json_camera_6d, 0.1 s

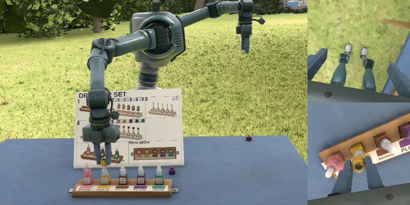R -164 192 1307, 6 96 26, 96 1 -26, 23. L 454 -265 1971, 4 97 25, -8 26 -96, 110. Base. Camera 612, -4 -97 -25
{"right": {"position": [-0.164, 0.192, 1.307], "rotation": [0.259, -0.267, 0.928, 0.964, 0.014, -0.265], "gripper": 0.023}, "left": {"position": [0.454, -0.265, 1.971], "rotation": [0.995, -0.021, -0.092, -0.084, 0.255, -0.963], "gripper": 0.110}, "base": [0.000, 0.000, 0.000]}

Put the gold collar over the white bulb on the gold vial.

{"right": {"position": [-0.164, 0.197, 1.309], "rotation": [0.259, -0.267, 0.928, 0.964, 0.015, -0.265], "gripper": 0.014}, "left": {"position": [0.454, -0.265, 1.971], "rotation": [0.996, -0.021, -0.092, -0.084, 0.255, -0.963], "gripper": 0.110}, "base": [0.000, 0.000, 0.000]}
